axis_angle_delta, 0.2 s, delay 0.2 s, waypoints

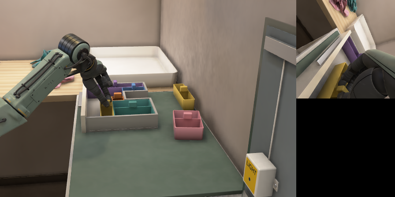R 462 297 80, 44 1 -90, 1 100 2, 8, tips 19 40 148, 30 68 150, 7 68 149, -13 52 67. Base. Camera 437 -825 528, 14 92 -37, 99 -15 1

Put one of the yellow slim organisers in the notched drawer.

position: 0.0 0.0 0.0; rotation: -0.13 -0.86 -0.50 0.1; gripper: 1.5; thumb: 0.0 -0.4 0.0; index: 0.0 0.4 0.0; middle: 0.0 0.4 0.0; ring: 0.0 -0.1 0.0
base: 0.0 0.0 0.0
